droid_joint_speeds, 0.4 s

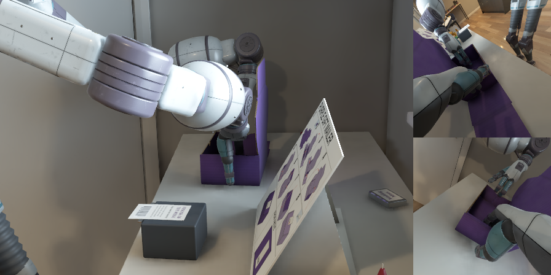R joints 85 20 -100 90 80 -38 -16, 599 174 30, 0 0 -100, 10 100 0, 56, tips 21 33 153, 29 126 155, 6 94 155. L joints 39 45 -12 83 74 -101 -88, 618 471 72, 3 17 -99, 11 98 17, 0, tips 83 -118 98, 33 -100 130, 7 -105 137. Torso joints 533. Base. Camera 671 -1273 543, -9 96 -27, 100 8 -4

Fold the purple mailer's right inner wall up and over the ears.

[0.00, 0.00, 0.00, 0.00, 0.00, 0.00, 0.00, 0.57, 0.001, 0.010, 0.000, 0.000, 0.000, 0.000, 0.000, 0.003, 0.000, 0.00, 0.00, 0.00, 0.00, 0.00, 0.00, 0.00, 1.00, 0.000, 0.000, 0.000, 0.002, -0.001, -0.003, 0.001, 0.002, 0.003, 0.000, 0.000, 0.000, 0.000]
